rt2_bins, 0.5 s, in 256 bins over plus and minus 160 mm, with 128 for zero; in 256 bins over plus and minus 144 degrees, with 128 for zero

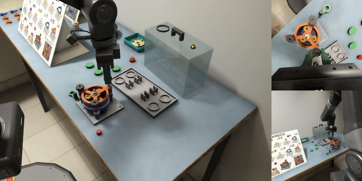R 487 21 108, 0 0 -100, 18 98 0, 25. Base. Camera 407 -542 567, 22 70 -68, 95 -31 -1

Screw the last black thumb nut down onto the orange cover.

0 128 127 121 128 128 128 255 128 128 128
